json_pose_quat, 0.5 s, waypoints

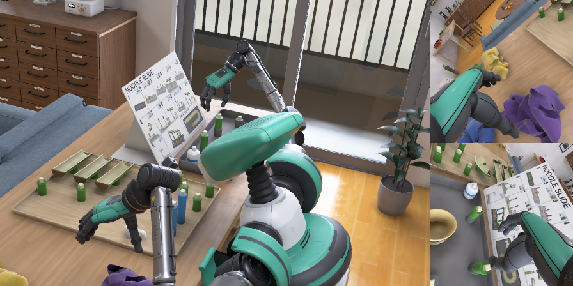R 475 -604 147, 7 -2 -100, 58 81 3, 54, tips 15 12 124, 23 81 126, 6 81 125, -10 40 65, -22 39 59. L 397 289 206, 0 0 -100, -100 0 0, 96, tips 15 12 123, 21 -106 124, 4 -106 125, -13 -107 122, -28 -104 102. Base. Camera -65 1146 975, 25 -84 -47, -94 -33 9
{"right": {"position": [0.475, -0.604, 0.147], "rotation": [0.037, 0.306, 0.951, 0.003], "gripper": 0.054, "thumb": [0.015, 0.012, 0.124], "index": [0.023, 0.081, 0.126], "middle": [0.006, 0.081, 0.125], "ring": [-0.010, 0.040, 0.065], "little": [-0.022, 0.039, 0.059]}, "left": {"position": [0.397, 0.289, 0.206], "rotation": [0.000, 0.707, -0.707, 0.000], "gripper": 0.096, "thumb": [0.015, 0.012, 0.123], "index": [0.021, -0.106, 0.124], "middle": [0.004, -0.106, 0.125], "ring": [-0.013, -0.107, 0.122], "little": [-0.028, -0.104, 0.102]}, "base": [0.000, 0.000, 0.000]}

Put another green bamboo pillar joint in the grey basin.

{"right": {"position": [0.483, -0.405, 0.134], "rotation": [0.099, 0.269, 0.958, -0.015], "thumb": [0.015, 0.013, 0.124], "middle": [0.006, 0.081, 0.126], "ring": [-0.010, 0.040, 0.066]}}
